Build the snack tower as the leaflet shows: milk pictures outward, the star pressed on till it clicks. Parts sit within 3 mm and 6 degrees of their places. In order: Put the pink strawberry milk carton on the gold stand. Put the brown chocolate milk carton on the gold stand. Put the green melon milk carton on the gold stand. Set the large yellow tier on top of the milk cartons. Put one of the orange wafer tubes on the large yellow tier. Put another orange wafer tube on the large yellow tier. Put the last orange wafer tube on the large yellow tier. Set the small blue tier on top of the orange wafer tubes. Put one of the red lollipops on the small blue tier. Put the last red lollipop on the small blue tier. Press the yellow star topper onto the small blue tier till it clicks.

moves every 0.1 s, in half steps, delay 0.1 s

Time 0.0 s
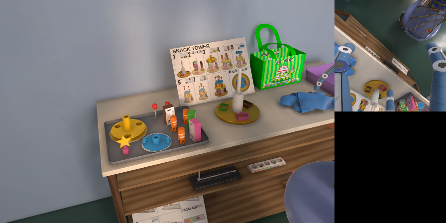C532 R635620455500600500413500450142t500418647i571541647m429541647e621520384

hold
B502501500
B507503500
B514506500
B521509500
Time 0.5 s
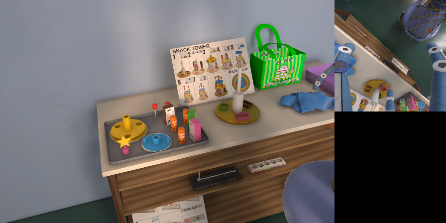C532 R633620456500600500413500450142t500418647i571541647m429541647e620520385

B528511500
B534514500
B539516500
B543518500
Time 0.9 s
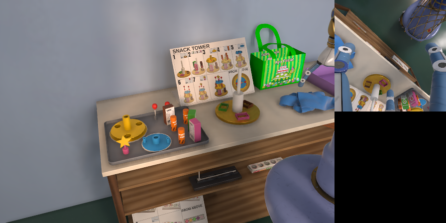C532 R622620465500600500413500450142t500418647i571541647m429541647e610520393

B545519501
B547519501
B548519500
B547519500
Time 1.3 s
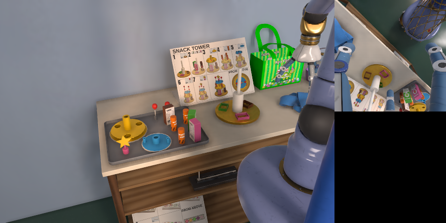C532 R605620478500600500413500450142t500418647i571541647m429541647e594520405

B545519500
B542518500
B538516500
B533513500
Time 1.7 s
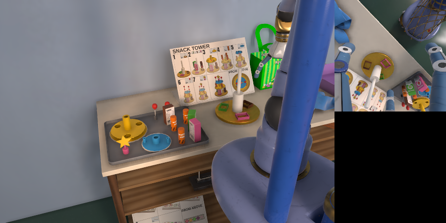C532 R589620490500600500413500450142t500418647i571541647m429541647e577520418

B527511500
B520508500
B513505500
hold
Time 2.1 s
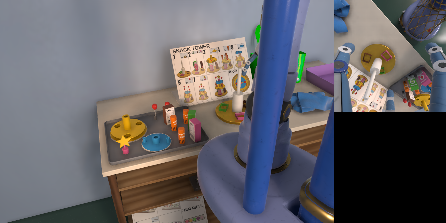C532 R580620497500600500413501450142t500418647i571541647m429541647e567520426

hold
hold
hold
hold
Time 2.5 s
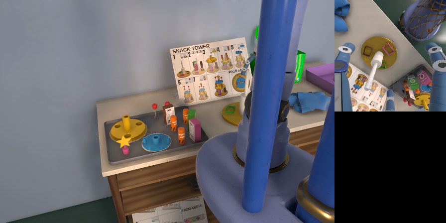C532 R579620497500600500413500450142t500418647i571541647m429541647e566520427

hold
hold
R478504495500506500500t500502500i498499500m502499500
R453510488500516500500t500508500i493496500m507496500
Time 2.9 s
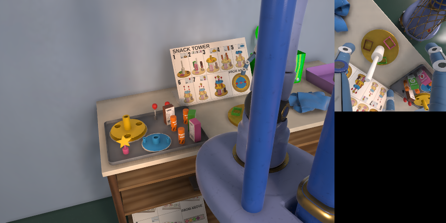C532 R579621497500600500413500451142t500418647i571541647m429541647e566520427

R430522481500536500500t500512500i490494500m510494500
R415534477500556500500t500511500i491495500m509495500
R408542476500568500500t500508500i491495500m509495500
R408544476500572500500t500506500i491495500m509495500
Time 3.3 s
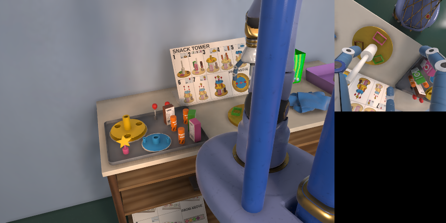C532 R563626493501600500402501480122t500431647i560534647m440534647e561518425

R408546476499572502500t500505500i491495500m509495500
R409546475499572502500t500505500i491495500m509495500
R408544474502572501500t500507500i491495500m509495500
R407542475502572501500t500508500i491494500m509494500
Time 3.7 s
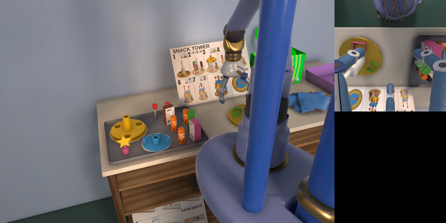C532 R544636488501600500405501532101t500438647i549528647m451529647e556519428

R407542475499572502500t500508500i491494500m509494500
R408542476499572502500t500508500i490494500m510494500
R407540475502568501500t500508500i490494500m510494500
R410538478502562501500t500508500i494497500m506497500
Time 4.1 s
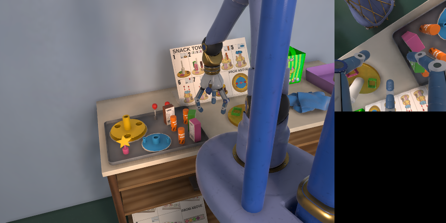C532 R523646482501600500435501576077t500448647i538522647m462522647e550521435

R426532480500544503500t500510500i495497500m505497500
R446524487500522503500t500512500i496498500m504498500
R472512493t500503499i493497498m507497498
Rt500512497i482490494m518490494
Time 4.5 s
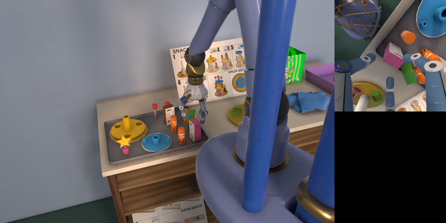C532 R509652478500600500457500590059t500461647i532518647m468518647e541524440

Rt500502500i499499500m501499500
R500498500500500500500t500510498i493496498m507496498
Rt500498501i509505502m491505502
hold
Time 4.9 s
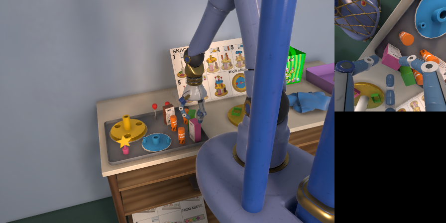C532 R509652478500600500457500590041t500468645i523513645m477513645e540524441

R502504501i507504502m493504502
R502518504500502500500
R501534506500506500500
R499538504
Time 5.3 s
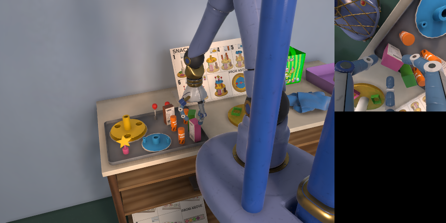C532 R509654479500600500458500591054t500464646i530517647m470517647e540525442

R499532502
R500520500
R500510500
R500504500
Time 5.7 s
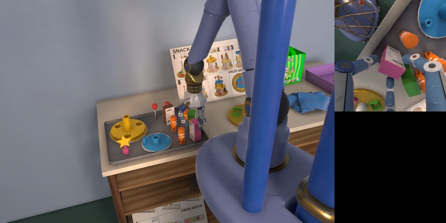C532 R509661479500600500459500591054t500464646i530517647m470517647e537528447

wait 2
Rt500502500i497499500m502499500
Rt500505500i496498500m504497500
Ri496497500
Rt500505500i496497500m504498500
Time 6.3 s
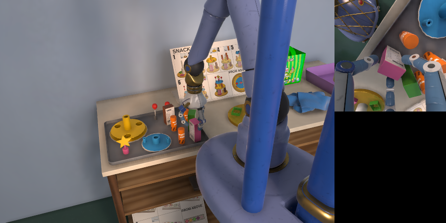C532 R509661479500600500459500591050t500466646i528517647m471517647e537529448

Rt500504500i496497500m505498500
Rt500504500i496498500m505498500
Rt500504500i495498500m504497500
Rt500504500i495498500m504497500
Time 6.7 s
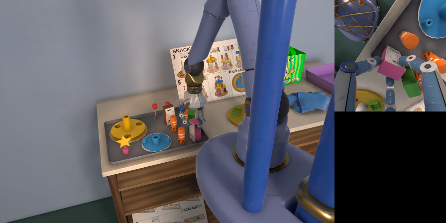C532 R509661479500600500459500591039t500472646i524513647m477514647e537529448

Rt500499500i500500499m504497500
Rt500502499i496498498m503499498
R502498501t500507497i491495496m508496496
R503486500t500509497i488494496m509495496
R507472501502504501500i489494496
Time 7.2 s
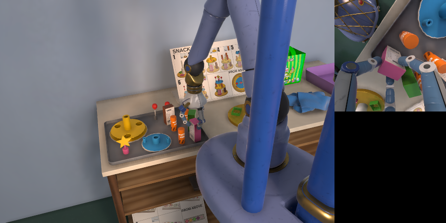C532 R509661479500600500459500591035t500474646i523513646m479512646e537529448

R529462503502520501500
R553458508500540500500i490494496m511495496
R575466512498558499500t500508497i488493495m512494495
R588476515498570499500t500509497i487492494m513494494
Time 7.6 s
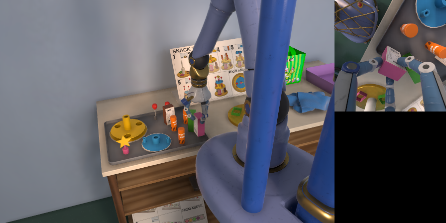C532 R515654480500600501473499596033t500475646i522512646m479511646e541524441

R594486515500578500500t500510497i486492494m514493494
R597490515501578498500
R597494515500578497500i486493494e528498497
R595496516498578499500
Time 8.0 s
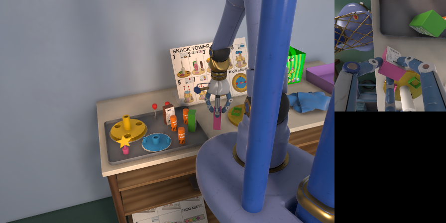C532 R534650483500600501528499596032t500475646i522512646m480511646e547522436

R597498517500578500500
R596500519501578498500
R596500522500576497500
R593502525500574497500
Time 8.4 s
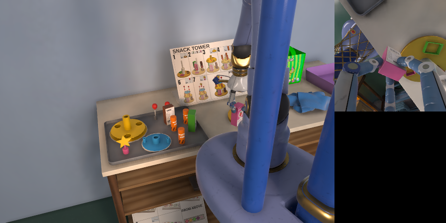C532 R555650487500600500577500564032t500476646i522512646m480511646e553522438

R583504532500568497500
R569506539501558498500
R548508545501538498500
R530510543501518498500
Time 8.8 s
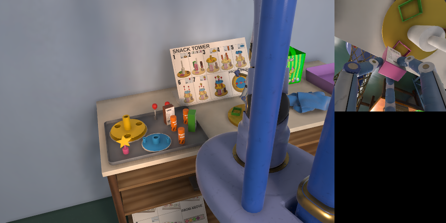C532 R573651494500600500598500519032t500476646i522512646m480511646e557525444

R511506527
hold
R500498500500500500500
R500498500500500500500
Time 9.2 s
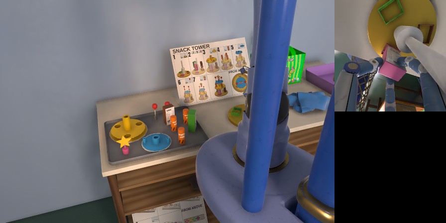C532 R577652500501600500599500511032t500476646i522512646m480511646e558528449

hold
Rt500509496i485494494m514494494
hold
R500502497500498500500
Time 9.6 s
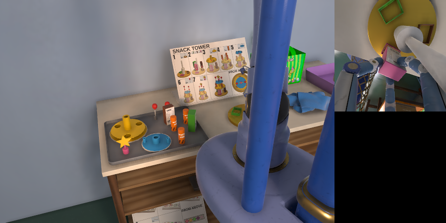C532 R577652500501600500599500511032t500476646i521512646m480511646e558528449

R499506494500496500500
R501512493
R501516496
R498518499
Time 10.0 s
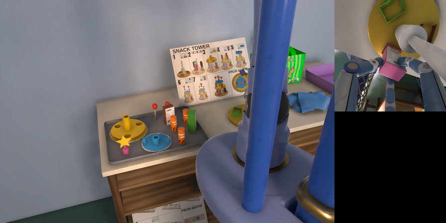C532 R577654499500600500599500513032t500476646i521512646m480512646e559529450

R500520500
R500516500
hold
hold
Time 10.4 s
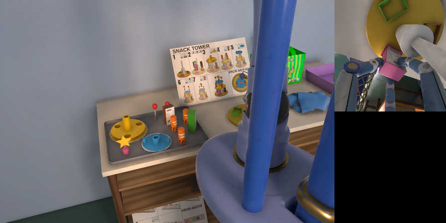C532 R577658499500600500599500513032t500476646i521512646m480512646e559531452

hold
R500500500500498500500t500504498i492497497m507497497
R502502501t500499500i499500500m501500500
Ri501500500m499500500
Rt500499500i501501500m499501500
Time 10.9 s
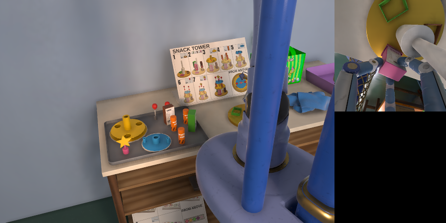C532 R577658499501600500599500514033t500475646i522513647m479512646e560531453

Rt500498500i502501500m499501500
R499496502t500497500i503501500m498502500
R500482500t500493500i507504500m494505500
R497466497i508504500m494505500
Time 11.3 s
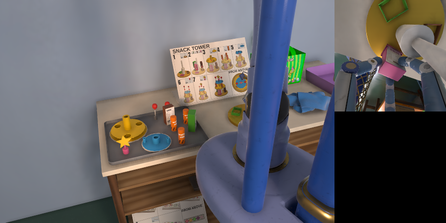C532 R577658499500600500599500514038t500473646i523514647m476513647e559531452

R485454487500496500500m496503500
R468454473500490500500i502501500
R445468457500464500500i499500500
R428486449500436500500t500500501i499499500
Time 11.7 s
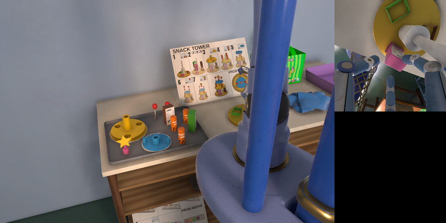C532 R574649496501600500599499517051t500467646i530517647m471517647e557526445

R421496458500418500500
R421500477499410502500
R420502494497406500500
R418504505499408502500
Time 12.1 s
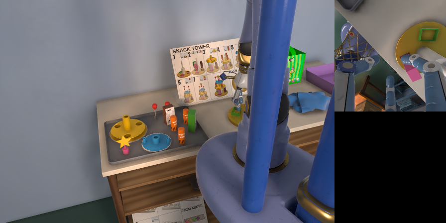C532 R558648488501600501575499567051t500467647i529517647m471517647e553521436

R419504514499408502500
R419502519499408502500e496510520
R421502523499408502500
R423502525500408503500
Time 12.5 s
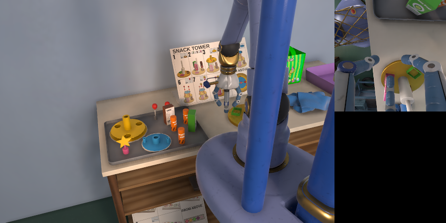C532 R540648490501600500514500599051t500467647i529517647m471517647e550523439

R423504527500408503500
R423504530500408503500
R425502532502410501500
R424502533502410501500
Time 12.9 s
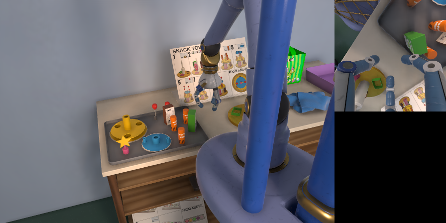C532 R523649496500600500448500585051t500467647i529517647m471517647e548527447

R424502533500408500500
R425504532499408502500
R425504532500408503500
R425504532502408501500
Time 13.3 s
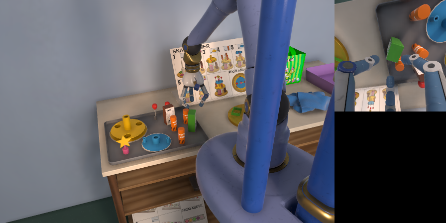C532 R507650503500600499406500533051t500467647i529517647m471517647e546533456

R421504533502410501500e485548550
R418506534502418501500
R428508531502444501500
R441508524502472501500
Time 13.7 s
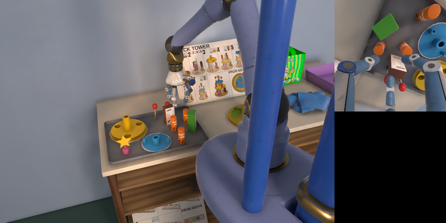C532 R490651510500600499405500469051t500467647i529517647m471517647e542543467

R467506515502490501500
R491502505
hold
hold
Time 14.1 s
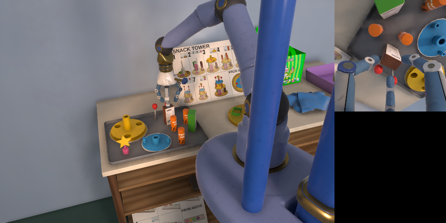C532 R482652513500600499410500456051t500467647i529517647m471517647e537549470

R499518502502502501500t500504500i498499500m503498500
R497536503t500506500i496498500m505497500
R497538503502502501500t500506500i496498500
R500532503t500506500i496498500m505497500
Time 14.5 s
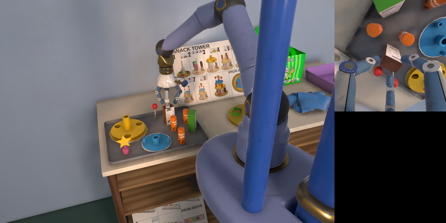C532 R482656514499600500410499457046t500470647i528516647m473516647e537550471

R501520498t500506500i496498500m505497500
R500510500t500500499i496498500m505497500
R500504500i496498500m505497500
Rt500503499i498499499m502499499
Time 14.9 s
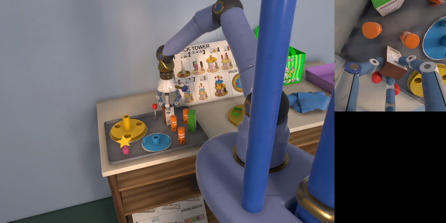C532 R482660514499600500409499458035t500476647i524513647m478513647e536552473

Rt500509498i493497497m507496496
Rt500513497i488494495m513494494
Rt500512496i486492494m515492493
R500498500i486492494
